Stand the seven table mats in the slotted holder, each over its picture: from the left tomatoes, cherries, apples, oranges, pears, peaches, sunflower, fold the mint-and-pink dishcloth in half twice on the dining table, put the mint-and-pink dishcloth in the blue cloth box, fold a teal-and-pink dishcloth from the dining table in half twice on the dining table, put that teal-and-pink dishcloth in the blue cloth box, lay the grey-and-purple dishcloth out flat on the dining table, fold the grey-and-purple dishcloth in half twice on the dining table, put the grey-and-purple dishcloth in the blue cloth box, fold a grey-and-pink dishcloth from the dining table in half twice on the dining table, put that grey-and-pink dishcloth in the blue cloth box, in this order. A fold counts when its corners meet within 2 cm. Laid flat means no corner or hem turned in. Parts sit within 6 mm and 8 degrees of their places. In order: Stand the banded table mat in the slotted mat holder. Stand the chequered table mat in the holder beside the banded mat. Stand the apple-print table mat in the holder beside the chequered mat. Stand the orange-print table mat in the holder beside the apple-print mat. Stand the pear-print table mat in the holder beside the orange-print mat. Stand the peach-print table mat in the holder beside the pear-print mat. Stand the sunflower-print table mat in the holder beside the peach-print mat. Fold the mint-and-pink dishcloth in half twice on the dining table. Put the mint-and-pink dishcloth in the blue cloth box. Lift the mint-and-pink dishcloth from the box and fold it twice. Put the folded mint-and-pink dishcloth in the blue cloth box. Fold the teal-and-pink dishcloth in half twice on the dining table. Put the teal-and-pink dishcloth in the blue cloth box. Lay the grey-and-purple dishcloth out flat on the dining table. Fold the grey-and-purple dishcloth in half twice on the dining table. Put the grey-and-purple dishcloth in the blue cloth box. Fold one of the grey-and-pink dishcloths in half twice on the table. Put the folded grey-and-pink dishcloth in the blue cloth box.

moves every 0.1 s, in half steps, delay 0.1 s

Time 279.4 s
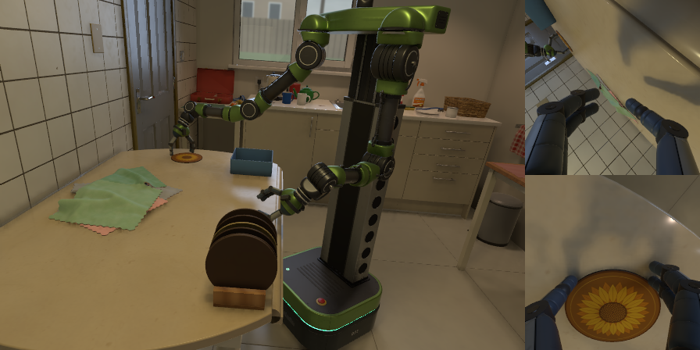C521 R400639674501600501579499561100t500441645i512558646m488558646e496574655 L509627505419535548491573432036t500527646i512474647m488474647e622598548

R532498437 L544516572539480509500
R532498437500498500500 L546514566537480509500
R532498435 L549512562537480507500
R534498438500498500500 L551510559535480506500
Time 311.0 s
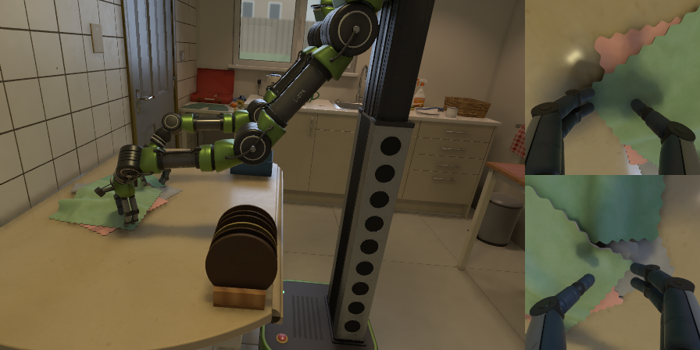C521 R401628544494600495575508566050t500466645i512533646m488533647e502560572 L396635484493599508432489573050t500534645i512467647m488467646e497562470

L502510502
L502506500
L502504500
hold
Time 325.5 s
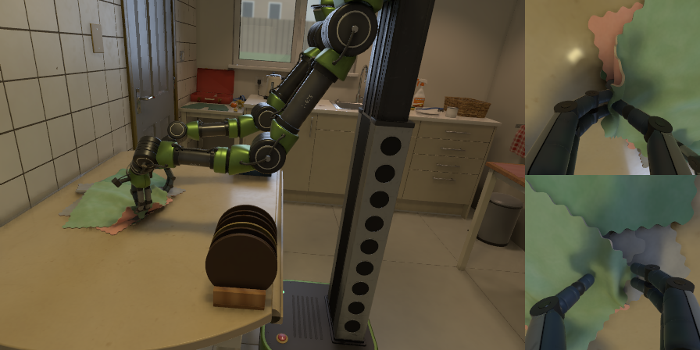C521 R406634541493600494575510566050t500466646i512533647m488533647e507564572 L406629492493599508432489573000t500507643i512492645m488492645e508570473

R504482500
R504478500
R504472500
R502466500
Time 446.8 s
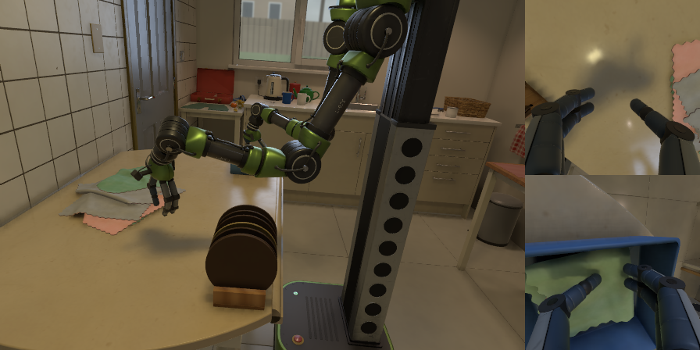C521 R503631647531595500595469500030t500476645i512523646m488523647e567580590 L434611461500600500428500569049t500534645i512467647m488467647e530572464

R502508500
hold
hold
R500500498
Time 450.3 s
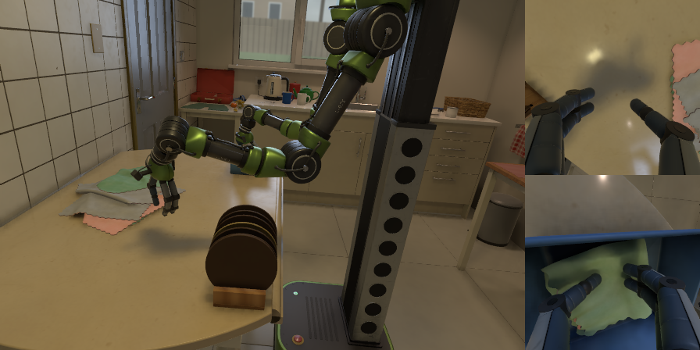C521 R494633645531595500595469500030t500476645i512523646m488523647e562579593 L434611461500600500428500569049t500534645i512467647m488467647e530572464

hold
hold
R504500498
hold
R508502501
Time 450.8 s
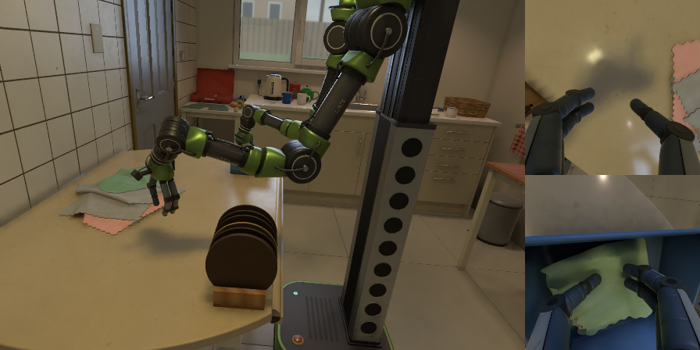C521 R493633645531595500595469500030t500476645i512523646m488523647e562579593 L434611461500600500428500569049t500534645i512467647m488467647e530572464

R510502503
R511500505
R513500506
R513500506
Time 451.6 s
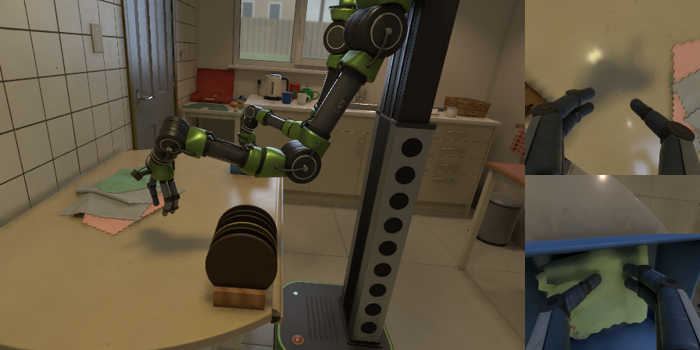C521 R497633646531595500595469500030t500476645i512523646m488523647e564580592 L434611461500600500428500569049t500534645i512467647m488467647e530572464

R515498506t500501500
R513498506
R513500506
R512500503
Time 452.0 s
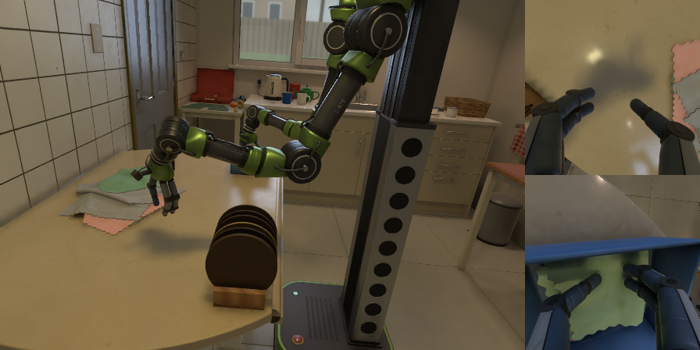C521 R499633648531595500595469500030t500476645i512523646m488523647e565580592 L434611461500600500428500569049t500534645i512467647m488467647e530572464

R510500503
R508496501t500500501
R504492500
R502486500t500499500
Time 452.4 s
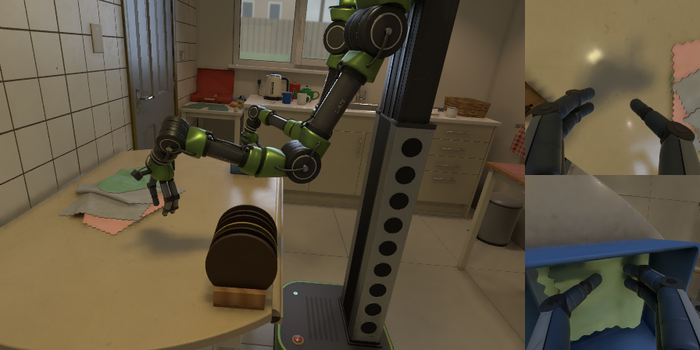C521 R500633648531595500595469500030t500476646i512523646m488523647e565580591 L434611461500600500428500569049t500534645i512467647m488467647e530572464

R502480500
R500476498
R501474494
R496474481500498502500
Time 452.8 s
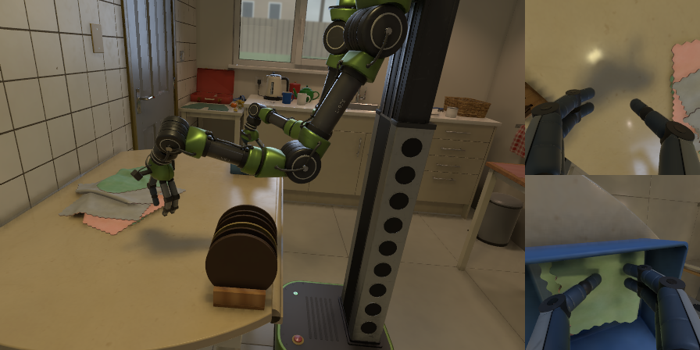C521 R500629648531595500595469500030t500476646i512523646m488523647e565580592 L434611461500600500428500569049t500534645i512467647m488467647e530572464

R492474469500498504500
R489478458499498506500
R488482452499498506500
R486486450499498506500
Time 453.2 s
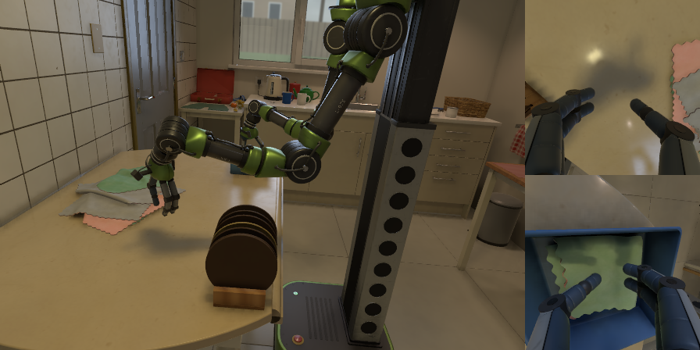C521 R498626642528596500596472501030t500476646i512523646m488523647e567580589 L434611461500600500428500569049t500534645i512467647m488467647e530572464

R486486450
R486486452499498506500
R487488454
R490490463500498504500
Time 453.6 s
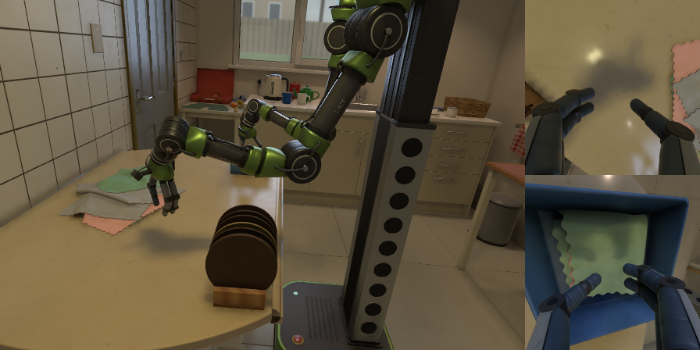C521 R495624633525597501597475502030t500476646i512523646m488523647e569581586 L434611461500600500428500569049t500534645i512467647m488467647e530572464

R495494473500498502500
R498496486500498502500
hold
hold
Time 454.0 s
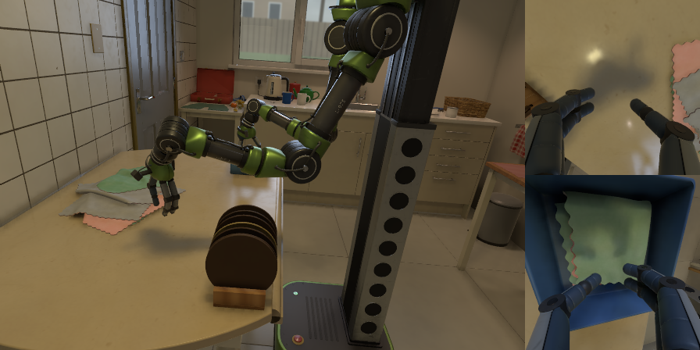C521 R494623630524597501597476504030t500476646i512523646m488523647e570581585 L434611461500600500428500569049t500534645i512467647m488467647e530572464

hold
R500498496496500498500
R499500490493500495500
R497502477483500488500
R494504467478500483500
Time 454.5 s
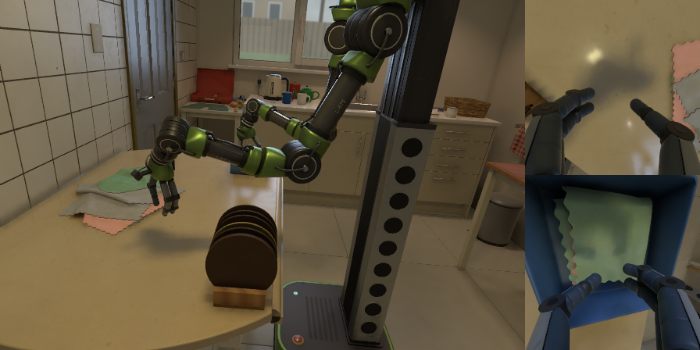C521 R494623628527596497596473505030t500476646i512523646m488523647e569581586 L434611461500600500428500569049t500534645i512467647m488467647e530572464

R493508461472502479500
R493508457470502478500
R495512459470502480500
R494514463474500483500
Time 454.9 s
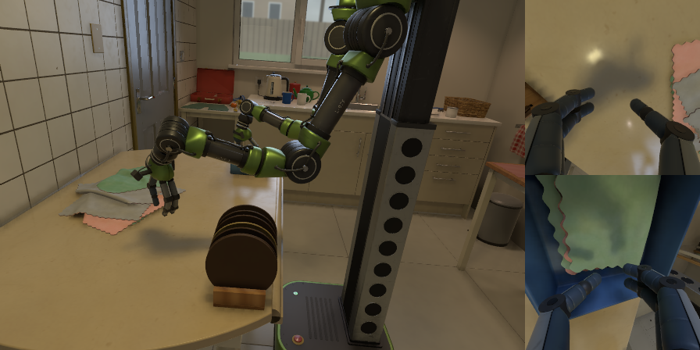C521 R493625621539590481592463509030t500476646i512523646m488523647e562579590 L434611461500600500428500569049t500534645i512467647m488467647e530572464

R497518473481500488500
R498520482489500493500
R501520490
R501520494
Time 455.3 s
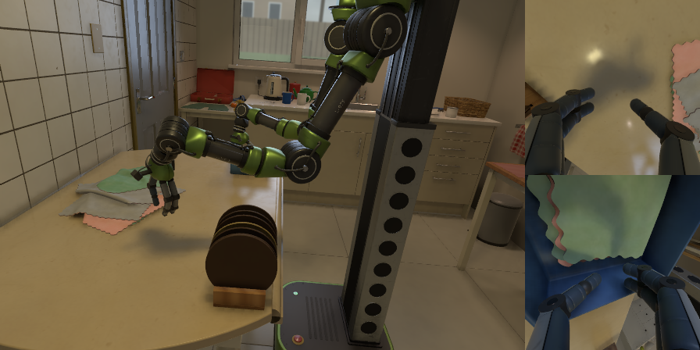C521 R492628617544586474590458513030t500476646i512523646m488523647e559579592 L434611461500600500428500569049t500534645i512467647m488467647e530572464

R500522496
R500522496
R502522496
R502520498
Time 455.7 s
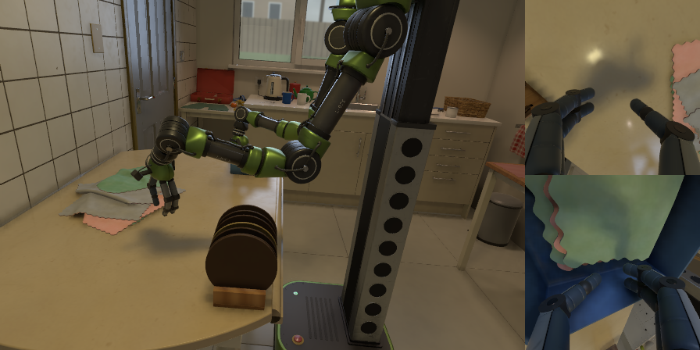C521 R492632616544586473590458513030t500476646i512523646m488523647e559579591 L434611461500600500428500569049t500534645i512467647m488467647e530572464

R502516498
R502512498
R500508498
R500506500
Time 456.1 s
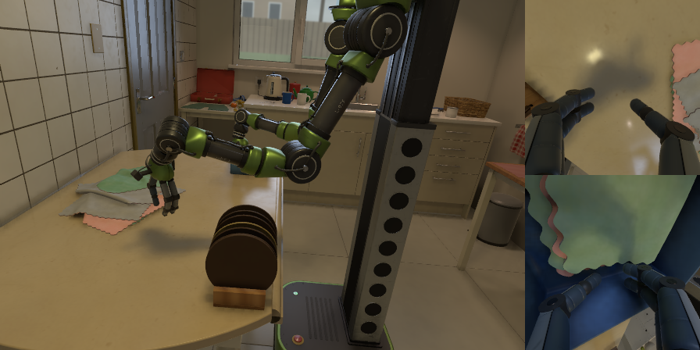C521 R492635616544586473590458513030t500476645i512523646m488523647e559579591 L434611461500600500428500569049t500534645i512467647m488467647e530572464

R502504500
R502504500
R504504502
R503504504
R503502508
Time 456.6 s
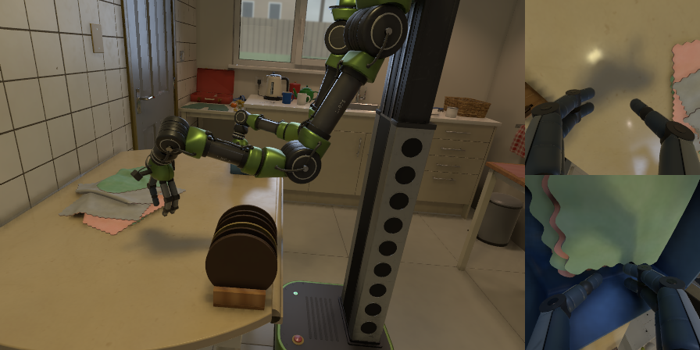C521 R492635616543586473590459513028t500478645i512523646m488523647e559579591 L434611461500600500428500569049t500534645i512467647m488467647e530572464

R505502511t500497501
R505502513
R505502513t500496501
R503502512
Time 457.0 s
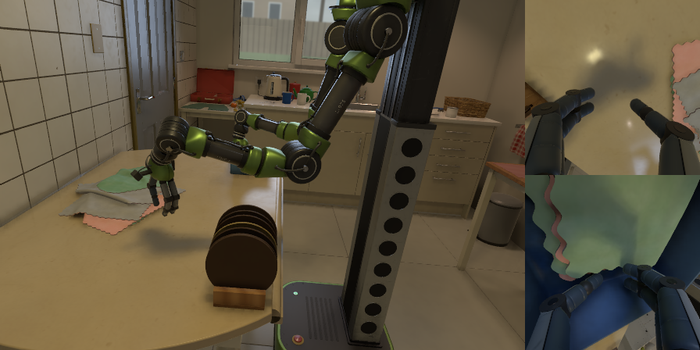C521 R492635618543586473590459513028t500478645i512523646m488523647e559579592 L434611461500600500428500569049t500534645i512467647m488467647e530572464

R503502512
R503502512t500495502
R504502515
R504502515
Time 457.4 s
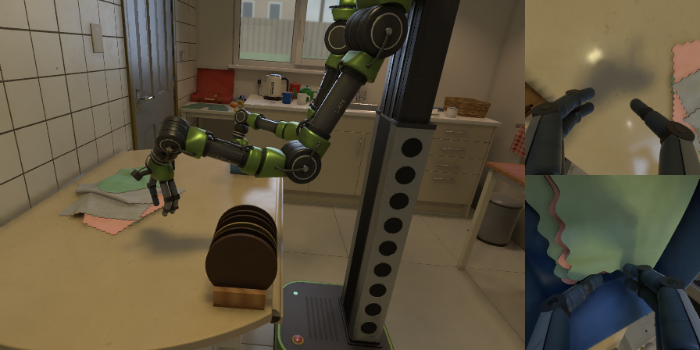C521 R492635620543586473590459513029t500477645i512523646m488523647e558578593 L434611461500600500428500569049t500534645i512467647m488467647e530572464

R504504515t500495501
R503504512t500495501
R503504512
R503504512
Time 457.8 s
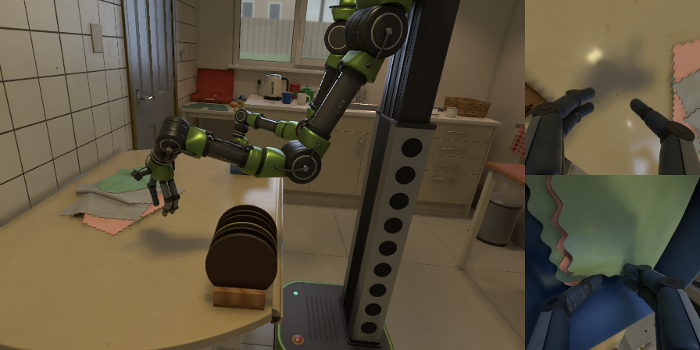C521 R492635622543586473590459513029t500477645i512523646m488523647e557578594 L434611461500600500428500569049t500534645i512467647m488467647e530572464

R505504511t500494501
hold
hold
hold
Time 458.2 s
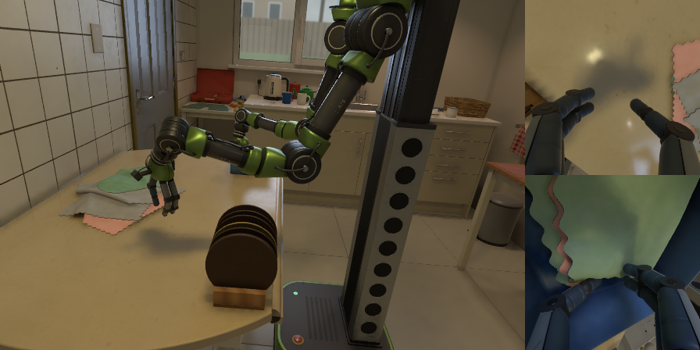C521 R492635623543586473590459513030t500476645i512523646m488523647e557578594 L434611461500600500428500569049t500534645i512467647m488467647e530572464

R503504504
R501504506
R501504508
R501504510
R503504512t500494502
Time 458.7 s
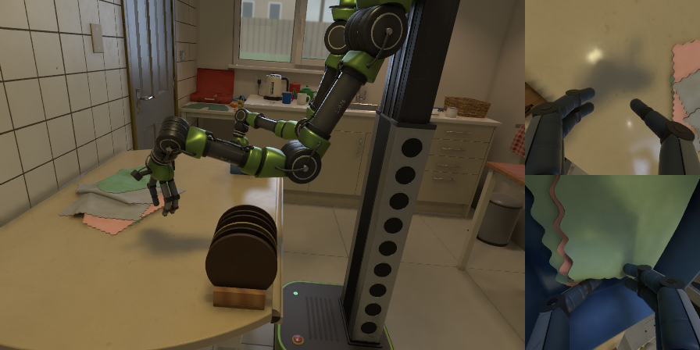C521 R492635624543586473590459513030t500476645i512523646m488523647e557578594 L434611461500600500428500569049t500534645i512467647m488467647e530572464

R503502512
R503502510
hold
R503502504
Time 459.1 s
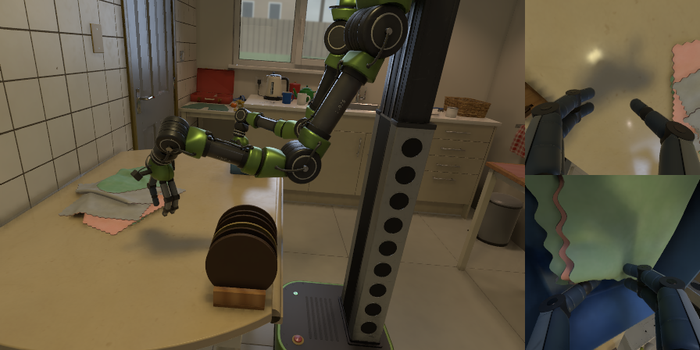C521 R492634625543586473590459513031t500475646i512523646m488523647e556578595 L434611461500600500428500569049t500534645i512467647m488467647e530572464

R504498502
R502492502t500496501
R502486500
R502480498
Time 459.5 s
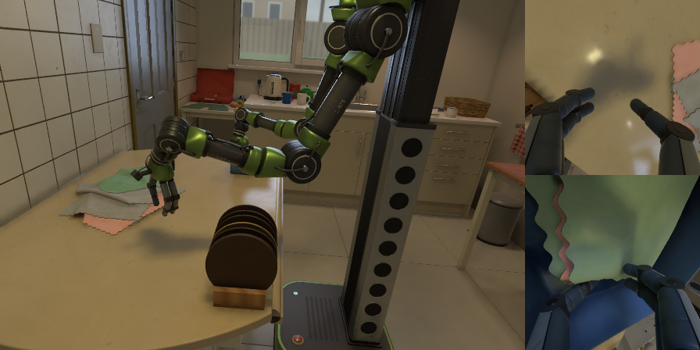C521 R492634625544586473590458513034t500472647i512523646m488523647e556578595 L434611461500600500428500569049t500534645i512467647m488467647e530572464

R502476498502500500500t500502499
R506468501505498505500t500504499
R509462505511498511500
R513454510516496520500
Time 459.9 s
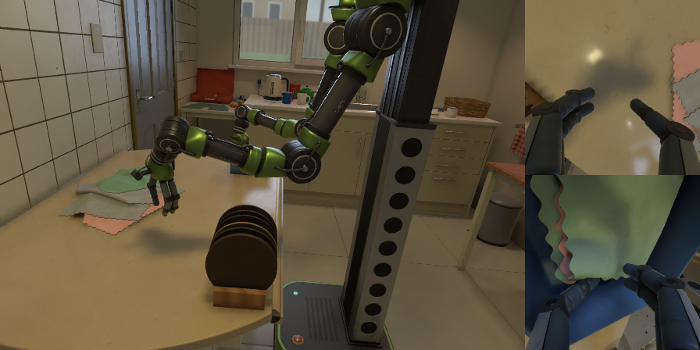C521 R492629626541588476591460512031t500475646i512523646m488523647e558578594 L434611461500600500428500569049t500534645i512467647m488467647e530572464

R516450516521496525500
R518448518523494527500
R518450518523494527500
R514460514519496523500
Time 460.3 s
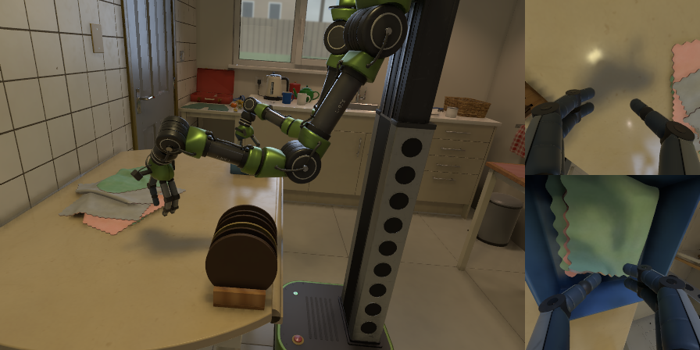C521 R495620629528595489596473511031t500475646i512523646m488523647e566580589 L434611461500600500428500569049t500534645i512467647m488467647e530572464

R511472509514498516500
hold
R504494502
hold
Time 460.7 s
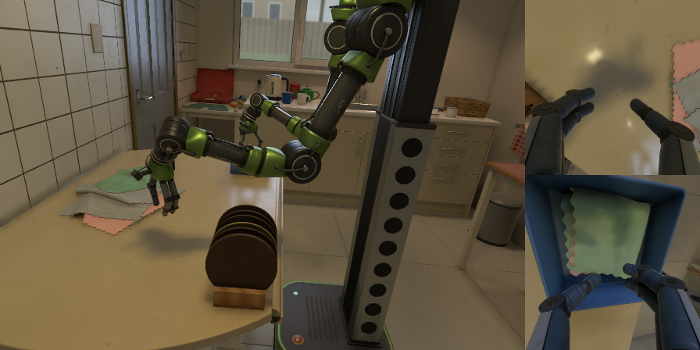C521 R496617630521598495597479510031t500475646i512523646m488523647e570581587 L434611461500600500428500569049t500534645i512467647m488467647e530572464

hold
R502504504500502502500t500497500i500504501m500504500
R503512506501506506500t500488500i500513501m500512500
R506524513505512513500t500480499i500520500m500520499
R510534519506516517500t500481500i500519500m500519500
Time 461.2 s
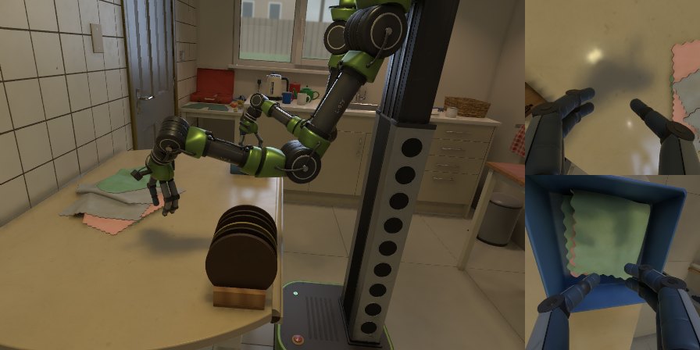C521 R496618631519598495598481508044t500469646i512530647m488530647e571581586 L434611461500600500428500569049t500534645i512467647m488467647e530572464

R511540524508520519500
R513544526508522521500m500506500
R511544524508522521500
R509542521506518519500
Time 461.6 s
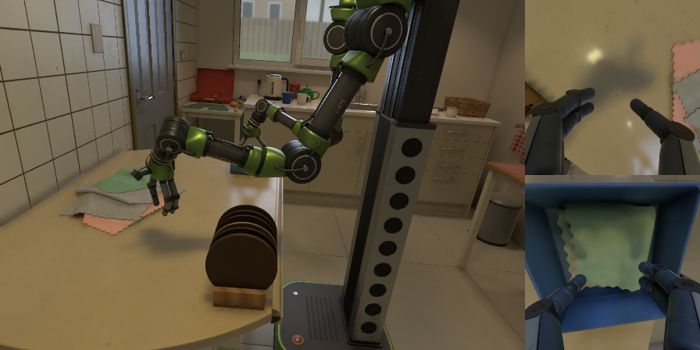C521 R497625635508600498600492496075t500453646i512545647m488545647e577581581 L434611461500600500428500569049t500534645i512467647m488467647e530572464

R506536515505514513500
R505528509503508508500
R504524502
R502520500
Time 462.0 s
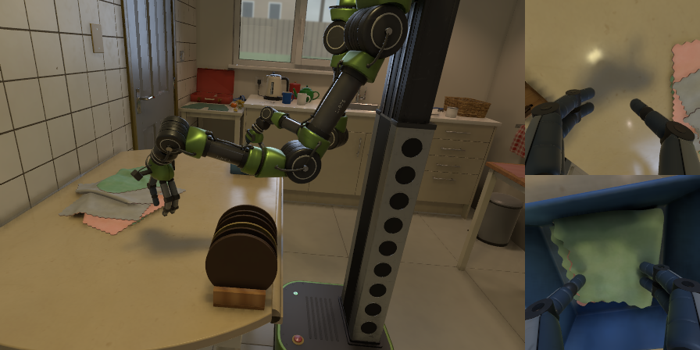C521 R498631638500600499599500488076t500453646i512545647m488546647e580581579 L434611461500600500428500569049t500534645i512467647m488467647e530572464

R502518500
R502516500
R502512500
R502508500
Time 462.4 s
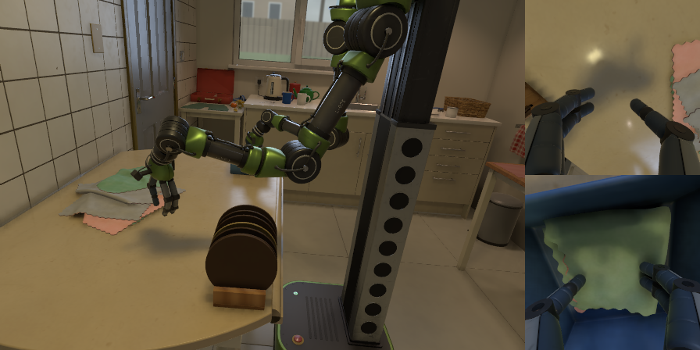C521 R498635638500600500599500488076t500453646i512546647m488546647e580581579 L434611461500600500428500569049t500534645i512467647m488467647e530572464

hold
R502504500
Rt500500499
Ri500500499
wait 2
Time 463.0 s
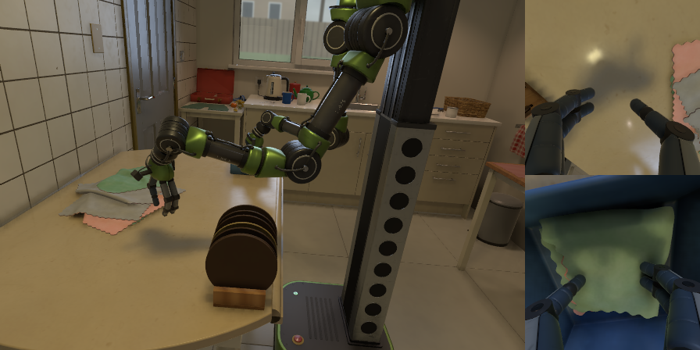C521 R498635638500600500599500488076t500453645i512546646m488546647e580581579 L434611461500600500428500569049t500534645i512467647m488467647e530572464

hold
Rt500506501i500494501m500495500
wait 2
Rt500505500i500495500m500495500
Rt500505500i500495500m500495500
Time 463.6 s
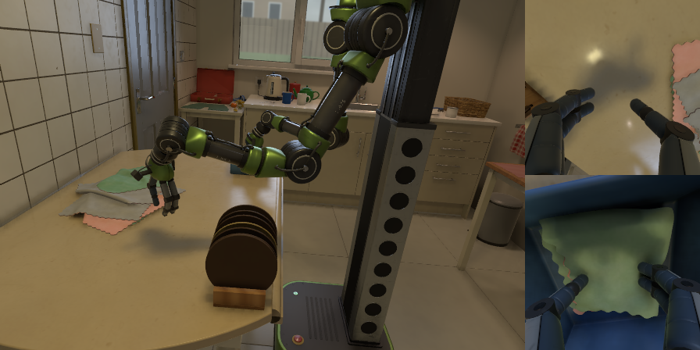C521 R498635638500600500599500488067t500458646i512542647m488543647e580581579 L434611461500600500428500569049t500534645i512467647m488467647e530572464

Ri500495500m500495500
Rt500505500i500495500m500495500
Rt500505500i500495500m500495500
Rt500505500i500495500m500495500
